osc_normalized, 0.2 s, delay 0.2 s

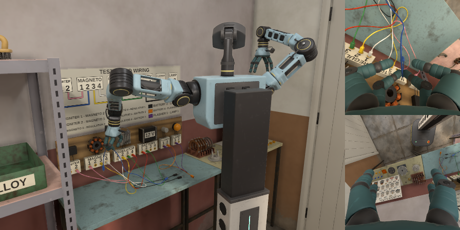R 266 -392 625, 0 0 -100, 0 100 0, 112, tips 19 -66 131, 19 66 131, -19 66 131, -19 -66 131. L 322 517 233, 9 12 -99, -78 62 0, 29, tips 19 23 109, 19 -23 109, -19 -6 128, -19 6 128. Base. Camera -946 686 692, 90 -37 -22, -38 -93 -1

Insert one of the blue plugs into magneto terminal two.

[0.001, 0.002, 0.000, 0.000, 0.000, 0.000, -1.00, 0.000, 0.000, 0.000, 0.000, 0.000, 0.000, 0.000, 0.000, 0.000, 0.000, 0.000, 0.000, -0.164, -0.052, 0.004, 0.005, 0.021, 0.153, 0.46, 0.000, 0.000, 0.000, 0.000, 0.000, 0.000, 0.000, 0.000, 0.000, 0.000, 0.000, 0.000, 0.000, 0.000, 0.000]
